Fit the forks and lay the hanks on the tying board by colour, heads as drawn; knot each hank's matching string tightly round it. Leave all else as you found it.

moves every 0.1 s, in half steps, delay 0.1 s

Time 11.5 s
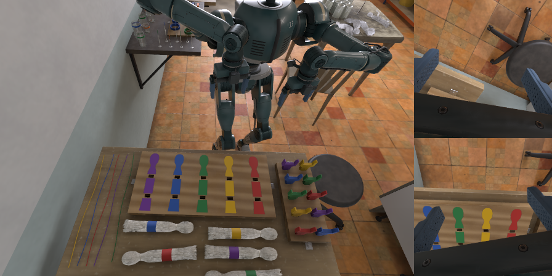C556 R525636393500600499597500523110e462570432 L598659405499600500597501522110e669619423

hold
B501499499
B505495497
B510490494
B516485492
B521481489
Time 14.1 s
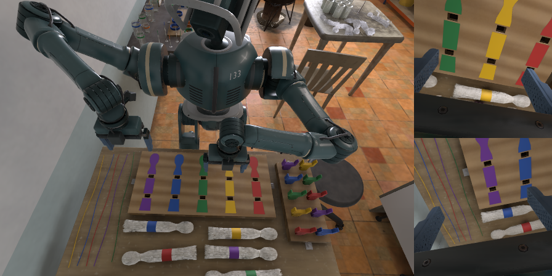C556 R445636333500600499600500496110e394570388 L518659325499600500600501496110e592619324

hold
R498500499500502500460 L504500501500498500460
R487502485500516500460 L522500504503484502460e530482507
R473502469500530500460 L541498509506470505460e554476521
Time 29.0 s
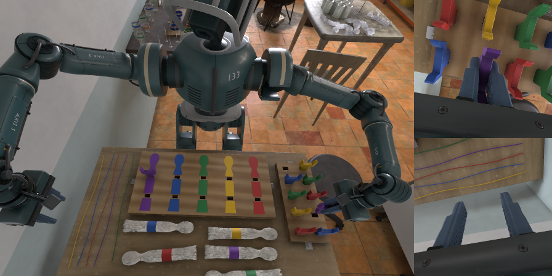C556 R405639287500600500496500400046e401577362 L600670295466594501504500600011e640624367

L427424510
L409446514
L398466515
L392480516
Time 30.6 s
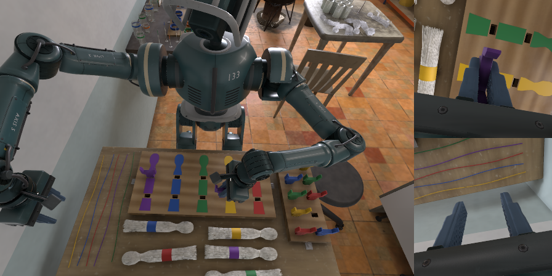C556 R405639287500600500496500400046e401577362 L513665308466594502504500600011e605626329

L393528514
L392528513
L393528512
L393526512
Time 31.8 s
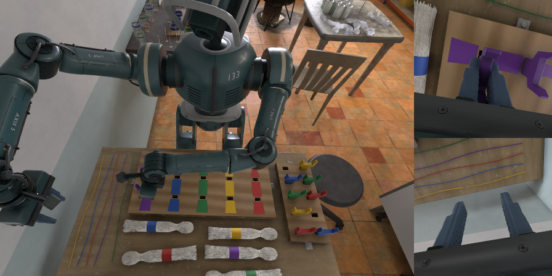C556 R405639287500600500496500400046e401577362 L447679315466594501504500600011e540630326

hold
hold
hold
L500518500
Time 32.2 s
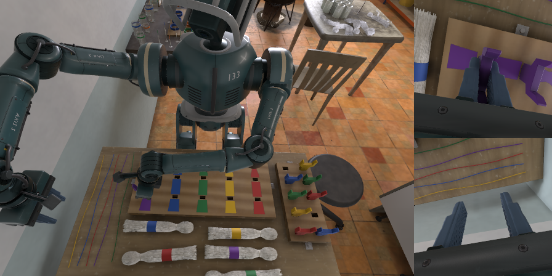C556 R405639287500600500496500400046e401577362 L447678315466594501504500600011e540630326

L500536500
L500544500
L502536501
L500524500
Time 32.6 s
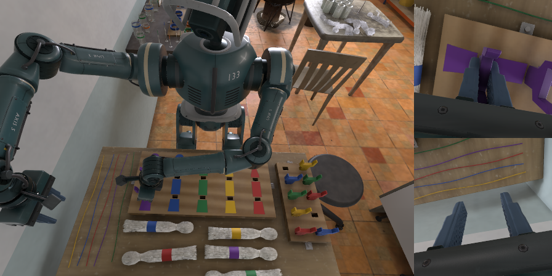C556 R405639287500600500496500400046e401577362 L447685315466594501504500600011e540633327

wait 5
L500502500
hold
hold
L500502500500500500523
hold
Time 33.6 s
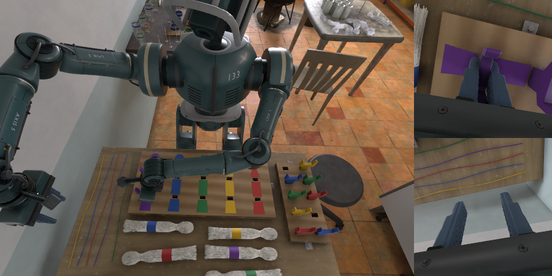C556 R405639287500600500496500400046e401577362 L447687315466594501504500600011e540634327

hold
hold
hold
hold
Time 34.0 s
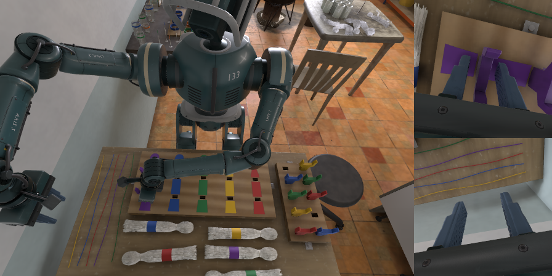C556 R405639287500600500496500400046e401577362 L447688315466594501504500600034e540635327

L514500501
L542500502
L572498502
L592498505
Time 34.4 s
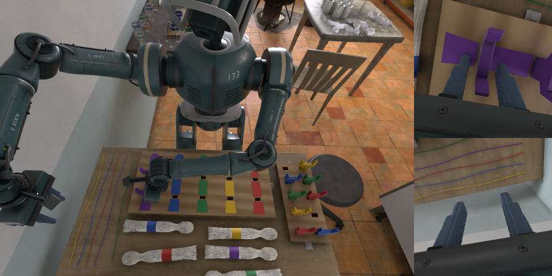C556 R405639287500600500496500400046e401577362 L452688315466594501504500600034e544635325

L604498509
L607496511
L607496511
L606496513
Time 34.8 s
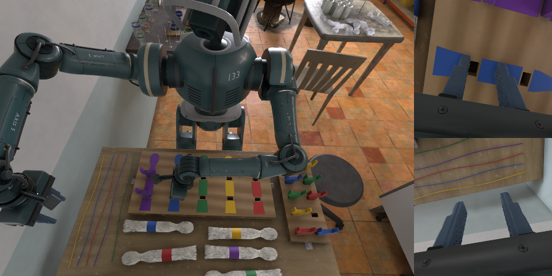C556 R405639287500600500496500400046e401577362 L474687317465594501504501600034e566635322

L607496514503500500500
L606496516
L607496514
L607498514
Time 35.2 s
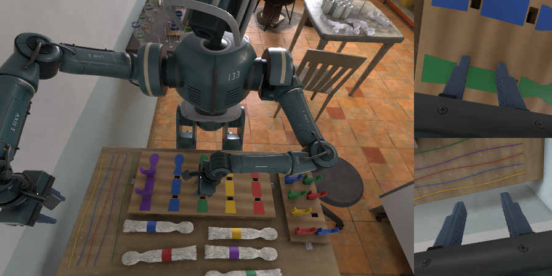C556 R405639287500600500496500400046e401577362 L497686320465594501504500600034e589635324

L607498514
L605498514
L606498513
L606498513
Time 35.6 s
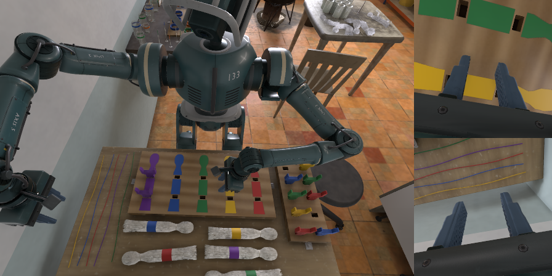C556 R405639287500600500496500400046e401577362 L520685323465594501504500600034e611633334

L609500512
L607502511
L607502511
L606502510
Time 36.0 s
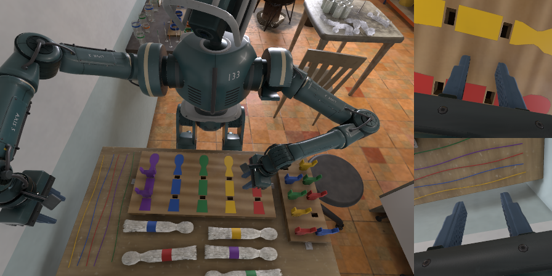C556 R405639287500600500496500400046e401577362 L543685325465594501504500600034e630630351

L607502508
L608504507
L606506506
L603508503
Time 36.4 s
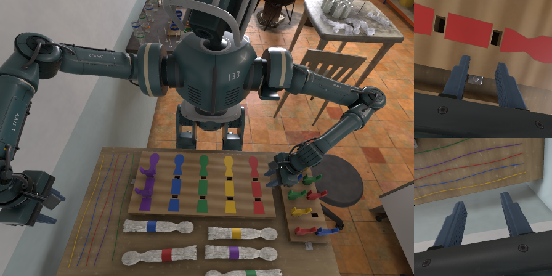C556 R405639287500600500496500400046e401577362 L566686327465594501504501600034e641624372

L590508501
L571506499
L546504500
L521502499
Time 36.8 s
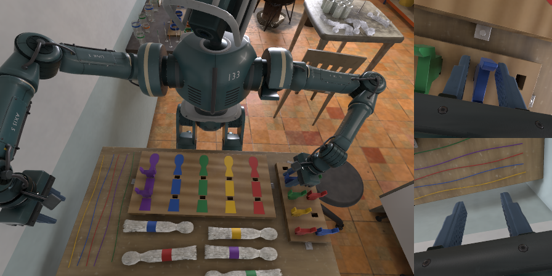C556 R405639287500600500496500400046e401577362 L584687327466594501504501600034e645620386

hold
hold
hold
hold
L500500500502500501466
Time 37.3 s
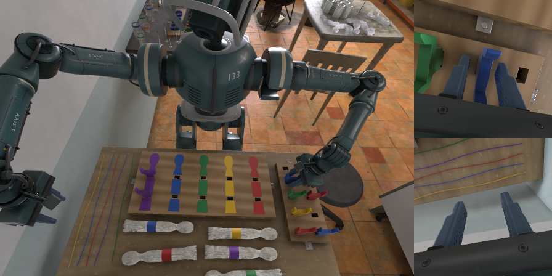C556 R405639287500600500496500400046e401577362 L585688327466594501504500600034e645619387

hold
hold
hold
hold
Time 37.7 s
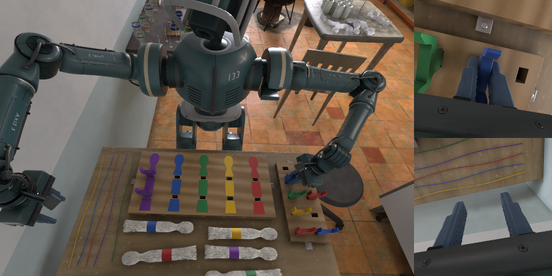C556 R405639287500600500496500400046e401577362 L585688327465594502504500600012e645619387

hold
L500496500
L500470500
L493444500
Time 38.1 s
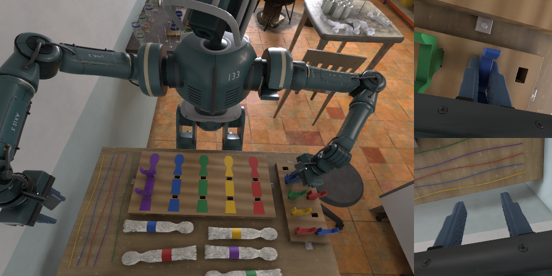C556 R405639287500600500496500400046e401577362 L585687327465594502504500600011e645619387

L459442501
L421458505
L398476505
L392488506e479514419
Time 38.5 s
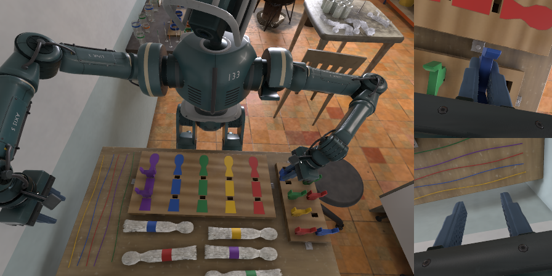C556 R405639287500600500496500400046e401577362 L574676328466594502504500600011e645619383

L390496506500500500500e470510407
L387498507e458518400
L387502507e449520398
L387502507e435522397
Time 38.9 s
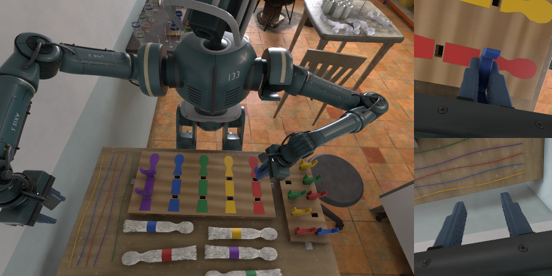C556 R405639287500600500496500400046e401577362 L550675329466594502504499600011e638623364

L390504506e427518401
L388504508e418518407
L388506508
L388506508
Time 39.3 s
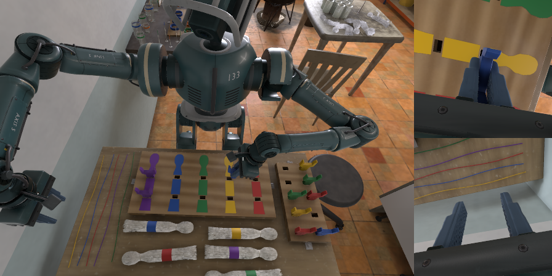C556 R405639287500600500496500400046e401577362 L526676331466594502504499600011e622627342

L390506506497500500500
L390506506
L390506506
L388508508
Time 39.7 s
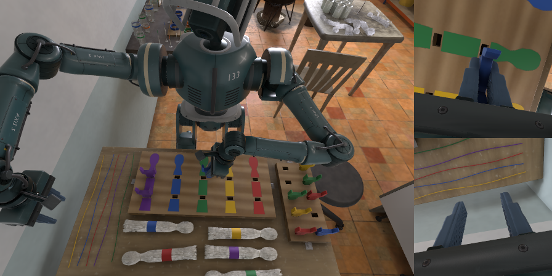C556 R405639287500600500496500400046e401577362 L503678332466594501504500600011e599631327

L392508506
L396506504
L412504503e412494490
L436502504e437496497
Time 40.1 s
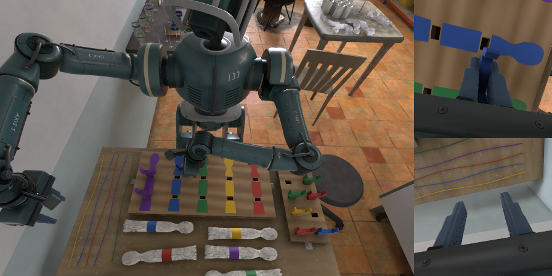C556 R405639287500600500496500400046e401577362 L480679334466594502504500600011e575633321

L466500502e467500500
hold
hold
hold
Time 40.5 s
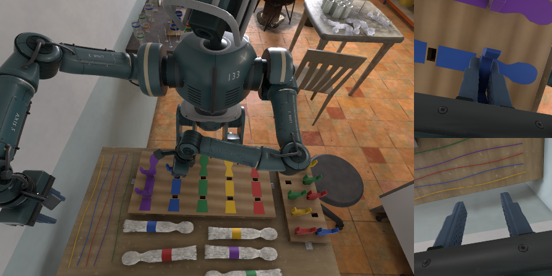C556 R405639287500600500496500400046e401577362 L473679334466594501504500600011e566632321

L501518498
L503536500
L503542500
L503534500
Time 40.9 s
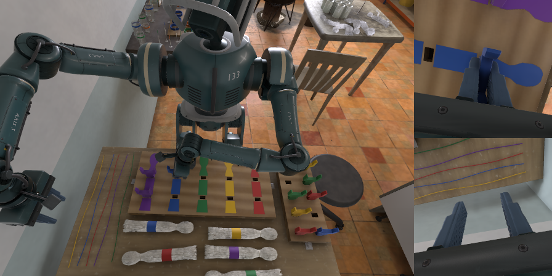C556 R405639287500600500496500400046e401577362 L474684334466594502504500600011e567634321

L500520500
hold
hold
L500502500500500500523
hold
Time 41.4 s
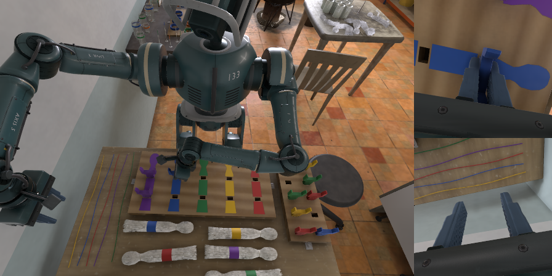C556 R405639287500600500496500400046e401577362 L474687334465594501504500600011e567636322

hold
hold
hold
hold
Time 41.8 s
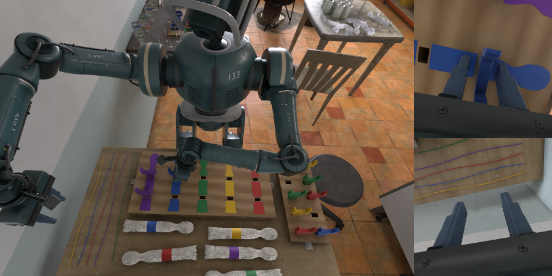C556 R405639287500600500496500400046e401577362 L474688334465594501504500600034e567637322

L504498501
L528496496
L557490488
L581482479
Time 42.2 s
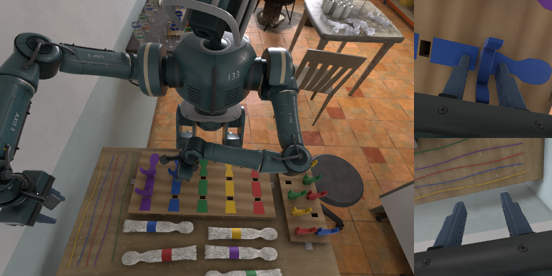C556 R405639287500600500496500400046e401577362 L478687334465594501504500600034e570636322

L595474474
L600470468
L598468464501500498500
L598466461
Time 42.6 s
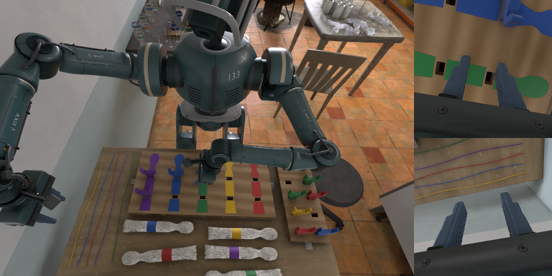C556 R405639287500600500496500400046e401577362 L498682328465594501504500600034e589633324

L596466460
L596464457
L596466457
L596468457
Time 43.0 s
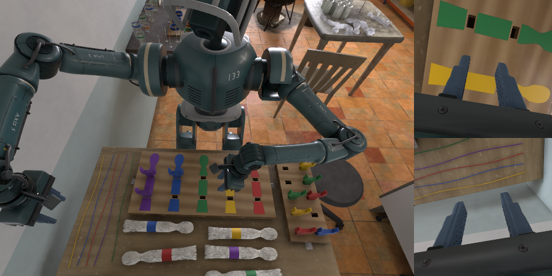C556 R405639287500600500496500400046e401577362 L518674319466594501504500600034e609628332

L595468454
L596468453
L595472452
L595476452e538480539
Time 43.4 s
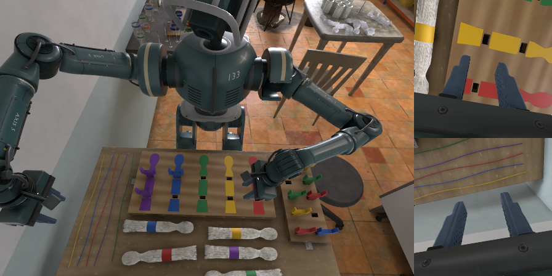C556 R405639287500600500496500400046e401577362 L539667309466594501504500600034e623624342

L598478451
L598482451
L598488451
L598496451
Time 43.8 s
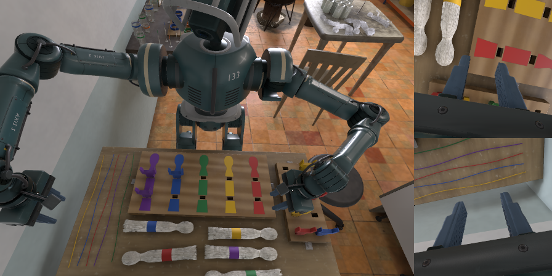C556 R405639287500600500496500400046e401577362 L560663298466594501504500600034e630621350

L596502453
L598514454501500498500
L595526454
L590542458
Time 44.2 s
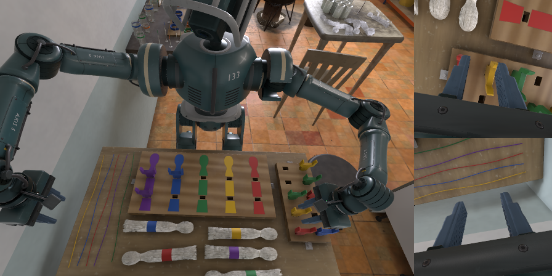C556 R405639287500600500496500400046e401577362 L581664288466594502504500600034e633621354

L582558465
L568576474
L552582482
L537574488e493516492
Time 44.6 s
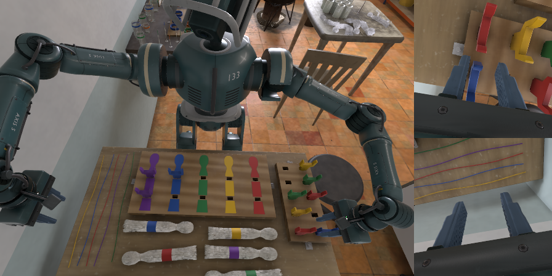C556 R405639287500600500496500400046e401577362 L597678281466594502504500600034e632625353

L522556494
L511530498
hold
L500500500
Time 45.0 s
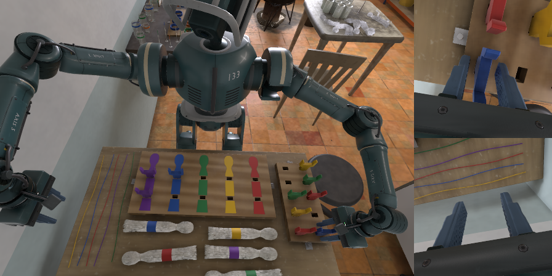C556 R405639287500600500496500400046e401577362 L601688280466594502504500600034e631628353

hold
L500500500500500500466
hold
hold
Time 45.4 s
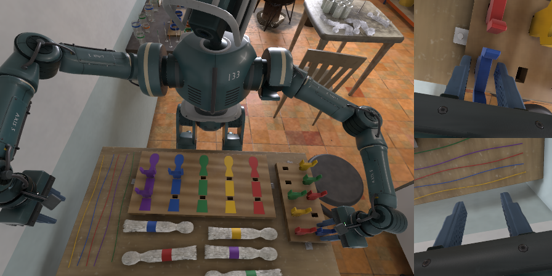C556 R405639287500600500496500400046e401577362 L601688280466594501504500600027e631628353

hold
hold
hold
L500496500
L498470499
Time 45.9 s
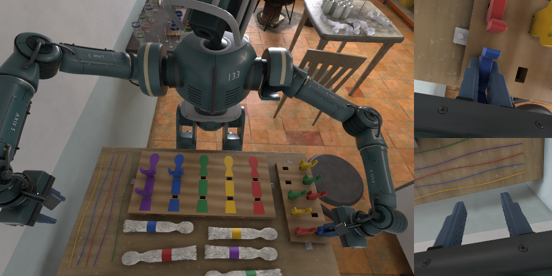C556 R405639287500600500496500400046e401577362 L601688280466594501504500600011e631628353

L498438499
L492410501
L481398505
L462400511
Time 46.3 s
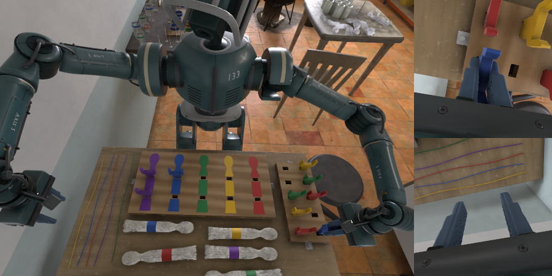C556 R405639287500600500496500400046e401577362 L600676280466594501504500600011e632624353

L443412519
L421432525
L405456528
L394476530e491490486
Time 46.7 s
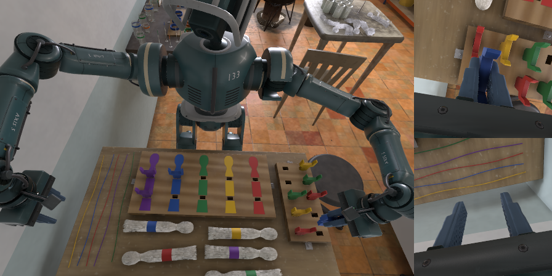C556 R405639287500600500496500400046e401577362 L589657284467594501504500600011e632619353

L393490532e486492482
L392502533e481500475
L390510532e478506473
L393518532e473504467
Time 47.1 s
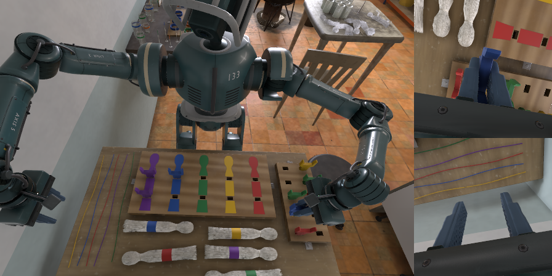C556 R405639287500600500496500400046e401577362 L566654291467594501504500600011e629618349

L393522532
L393526532
L394526530
L395530528
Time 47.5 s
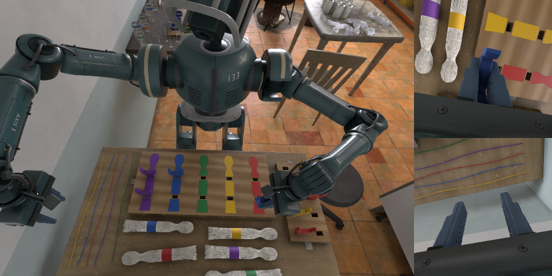C556 R405639287500600500496500400046e401577362 L543659298467594502504500600011e621619340

L397532527
L395534528
L395534528
L397532527
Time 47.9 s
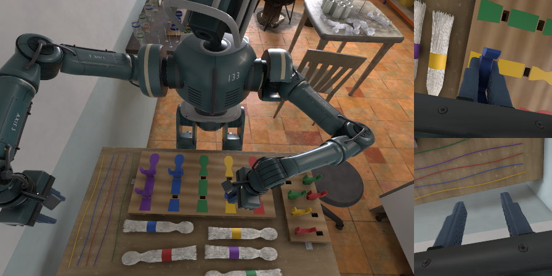C556 R405639287500600500496500400046e401577362 L520666304466594502504499600011e608622331

L397534527
L395534526
L395534523
L394530520497500500500
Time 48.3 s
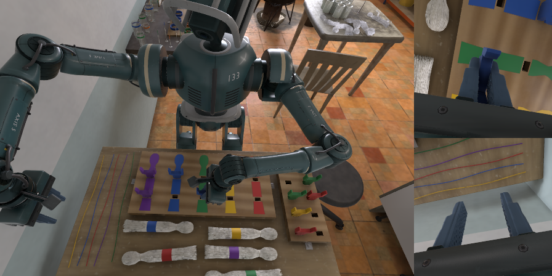C556 R405639287500600500496500400046e401577362 L498673310466594502504499600011e590626323

L398526518
L415518513
L437508507
L468502503
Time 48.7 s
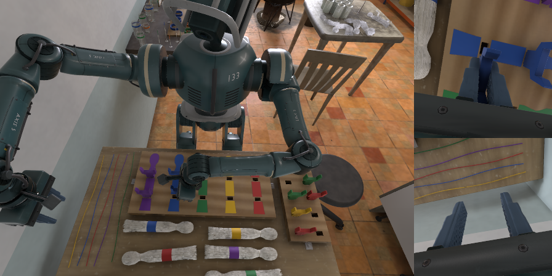C556 R405639287500600500496500400046e401577362 L477679314467594502504500600011e570629320

L489500502
L500500500
hold
hold
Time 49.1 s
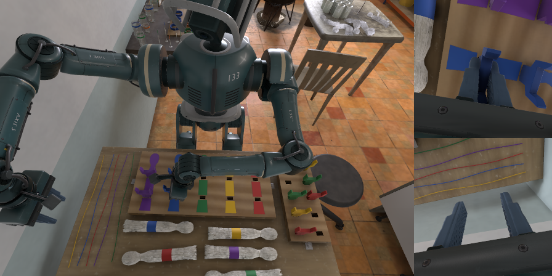C556 R405639287500600500496500400046e401577362 L473679314466594501504500600011e566629320

hold
L502518501
L502536501
L502544501
L500536500
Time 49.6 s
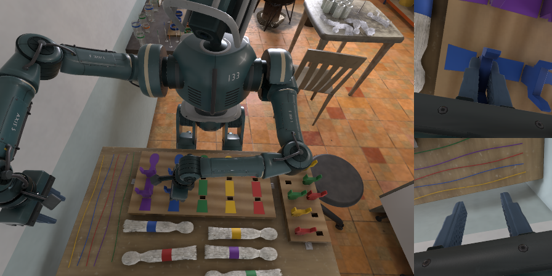C556 R405639287500600500496500400046e401577362 L473683314466594502504500600011e566631320

L500522500
hold
hold
L500502500500500500522
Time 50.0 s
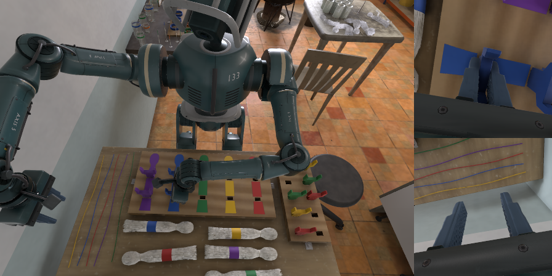C556 R405639287500600500496500400046e401577362 L473687314466594501504500600011e566633321

hold
hold
hold
hold
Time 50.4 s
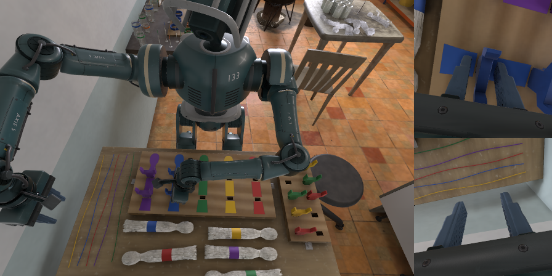C556 R405639287500600500496500400046e401577362 L473688314466594501504500600033e567633321

hold
L516498499
L545496497
L576494495e573488503
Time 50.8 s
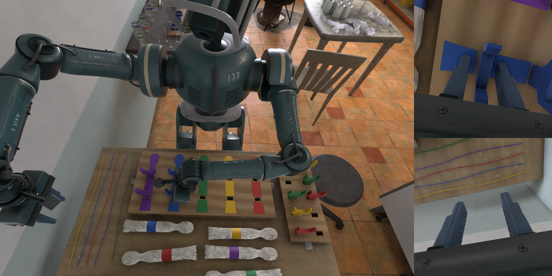C556 R405639287500600500496500400046e401577362 L475688314466594501504500600033e568633321

L598492497
L610492498
L612496498
L615496497
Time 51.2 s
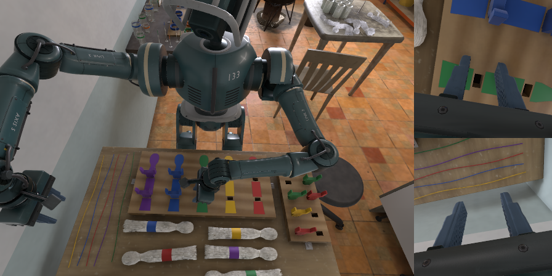C556 R405639287500600500496500400046e401577362 L497686313466594501504501600033e587631323

L614498499503500500500
L615498497
L612500498
L612502498
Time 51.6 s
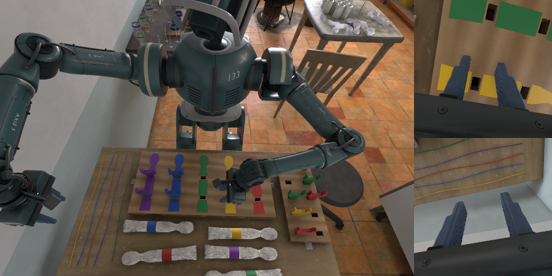C556 R405639287500600500496500400046e401577362 L521685313465594501504500600033e609630332

L614502499
L614502499
L614504499e566482575
L614506499e557482576
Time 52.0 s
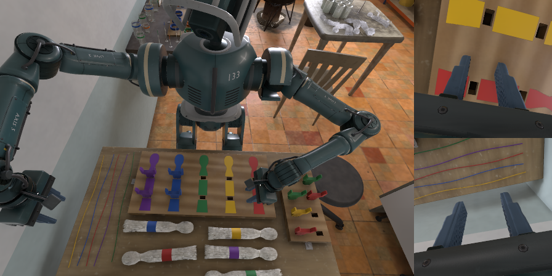C556 R405639287500600500496500400046e401577362 L546686312466594501504500600033e627628348

L612504498e550482576
L614504499
L611506499
L598506500
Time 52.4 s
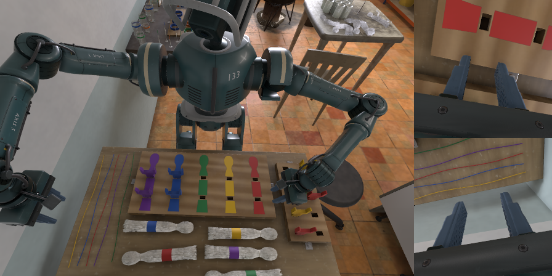C556 R405639287500600500496500400046e401577362 L570687312466594501504500600033e638624364

L578504499
L550502498
L521500499
hold
